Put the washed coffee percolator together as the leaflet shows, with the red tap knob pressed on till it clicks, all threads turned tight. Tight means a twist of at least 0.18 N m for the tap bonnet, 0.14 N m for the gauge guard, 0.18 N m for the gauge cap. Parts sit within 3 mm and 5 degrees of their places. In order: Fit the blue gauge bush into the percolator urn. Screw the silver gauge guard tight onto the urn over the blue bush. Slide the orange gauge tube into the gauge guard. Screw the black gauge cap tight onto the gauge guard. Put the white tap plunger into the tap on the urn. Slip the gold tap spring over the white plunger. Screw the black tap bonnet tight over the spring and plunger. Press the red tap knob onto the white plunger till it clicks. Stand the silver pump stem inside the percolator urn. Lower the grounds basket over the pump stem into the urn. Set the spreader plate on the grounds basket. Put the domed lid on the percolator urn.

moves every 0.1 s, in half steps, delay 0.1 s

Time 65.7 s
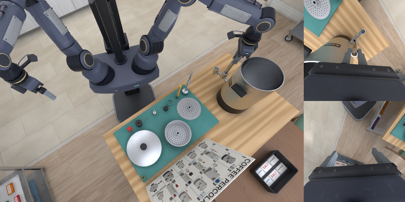C565 R371647328500600500591500458110e374581406 L602658377500600500536500593020e530583404

L498500502500616500500
L500500502500616500500
L500500502500618500500
L500500502500614500500
L500500502500616500500
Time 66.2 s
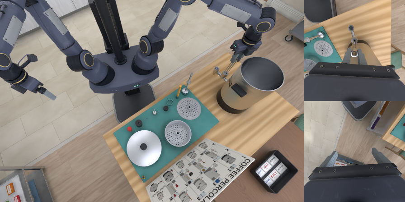C565 R371647328500600500591500458110e374581406 L602658377500600500599500511020e531583406

L500500502500618500500
L500500502500620500500
L500500502500616500500
L500500502500616500500
L500500502500608500500
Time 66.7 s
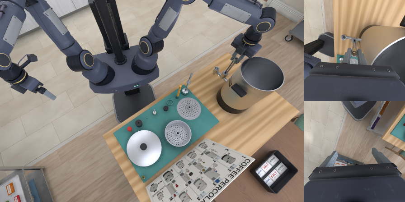C565 R371647328500600500591500458110e374581406 L602658377500600500555500416020e532584407

L500500502500570500500
L500500502500524500500
hold
hold
L500500502500498500511
hold
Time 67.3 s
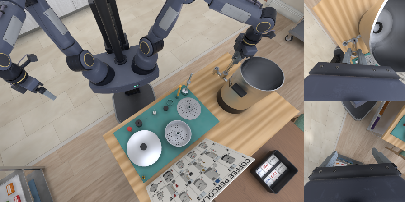C565 R371647328500600500591500458110e374581406 L602658377500600500505500400020e532584408

hold
L498500500500500500500
L498498500500492500500
L498498500500456498500
L498498500500416498500
